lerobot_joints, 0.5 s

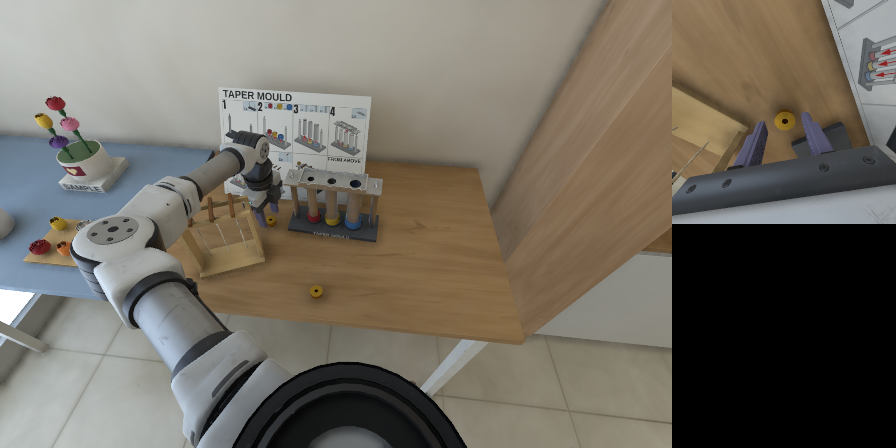R joints -61 87 103 75 88 76 -85, 791 248 821, 0 -1 -100, 95 -32 0, 48. Torso joints 672. Base. Head 6 50. Camera 247 8 1459, 64 7 -77, 10 -99 0
{"j1.pos": -61.3, "j2.pos": 87.3, "j3.pos": 103.2, "j4.pos": 74.7, "j5.pos": 88.5, "j6.pos": 76.4, "j7.pos": -84.9, "grip.pos": 44, "t1.pos": 672.0, "forward.pos": 0.0, "left.pos": 0.0, "turn_left.pos": 0.0, "pan.pos": 5.8, "tilt.pos": 50.0}

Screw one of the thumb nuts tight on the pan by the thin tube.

{"j1.pos": -61.1, "j2.pos": 86.3, "j3.pos": 103.6, "j4.pos": 74.2, "j5.pos": 89.3, "j6.pos": 75.7, "j7.pos": -84.8, "grip.pos": 21, "t1.pos": 671.8, "forward.pos": 0.0, "left.pos": 0.0, "turn_left.pos": 0.0, "pan.pos": 5.8, "tilt.pos": 50.0}
